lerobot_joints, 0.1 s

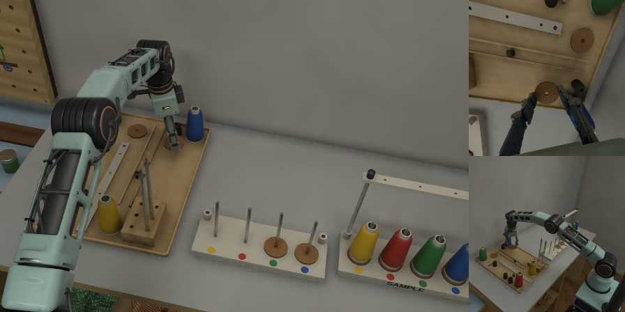R joints -8 65 -13 45 5 68 65, 726 -2 78, 6 -12 -99, 90 44 0, 53. Torso joints 387. Base. Camera -209 -309 1028, 69 10 -72, 20 -98 6
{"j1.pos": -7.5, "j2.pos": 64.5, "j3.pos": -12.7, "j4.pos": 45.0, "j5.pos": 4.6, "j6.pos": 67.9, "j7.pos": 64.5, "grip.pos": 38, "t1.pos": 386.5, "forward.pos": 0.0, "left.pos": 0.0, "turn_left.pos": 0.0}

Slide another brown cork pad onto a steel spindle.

{"j1.pos": -6.3, "j2.pos": 57.3, "j3.pos": -13.2, "j4.pos": 54.9, "j5.pos": 4.2, "j6.pos": 65.7, "j7.pos": 62.1, "grip.pos": 36, "t1.pos": 386.4, "forward.pos": -0.2, "left.pos": 0.0, "turn_left.pos": 0.0}
